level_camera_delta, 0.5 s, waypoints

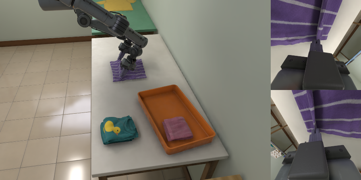R -90 893 1271, -47 88 -7, 87 47 14, 3. L -121 895 1510, -47 88 -7, -87 -48 -14, 3. Base. Camera 933, 0 63 78, 100 0 0

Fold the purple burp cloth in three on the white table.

R503508501499500502502 L502508500499500501502 B500500500
